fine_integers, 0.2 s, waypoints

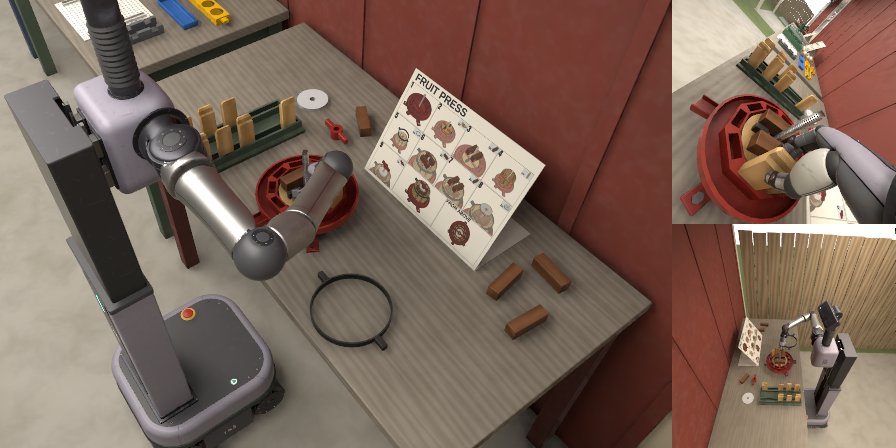R 349 -212 140, -1 1 -100, 33 94 1, 11, tips 13 27 105, 21 51 106, 5 51 105, -8 36 47. Base. Camera -222 -1059 1245, 38 52 -77, 81 -59 0
34878,-21169,14017,-5269,-30853,-190,1086,1311,2736,10460,2064,5050,10571,547,5115,10501,-831,3590,4716,0,0,0

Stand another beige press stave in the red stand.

34863,-21171,13800,-5273,-30851,-188,0,1567,4536,9848,1871,4072,10204,493,4351,10157,-826,3515,4790,-3,-4,2
